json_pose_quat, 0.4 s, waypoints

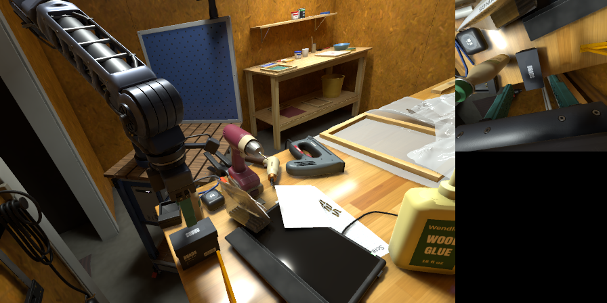R 678 415 1068, 0 0 -100, 72 69 0, 66. Camera 979 650 1396, -81 -32 -49, -29 95 -14
{"arm": {"position": [0.678, 0.415, 1.068], "rotation": [0.000, -0.394, -0.919, -0.002], "gripper": 0.066}}

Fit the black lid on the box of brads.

{"arm": {"position": [0.678, 0.415, 1.093], "rotation": [0.000, -0.394, -0.919, -0.001]}}
